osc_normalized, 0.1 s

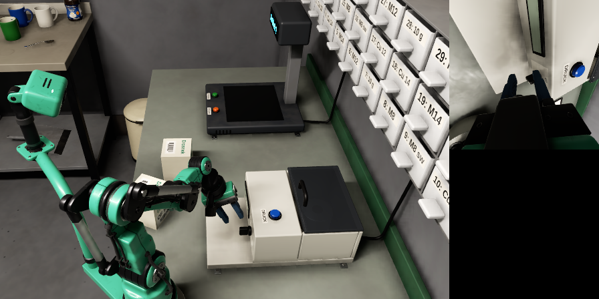R 268 9 108, 29 -29 -91, 64 -65 41, 28. Camera -227 -406 847, 58 51 -64, 67 -74 0

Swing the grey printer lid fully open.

[0.058, -0.017, 0.113, 0.000, 0.000, 0.000, 0.27]
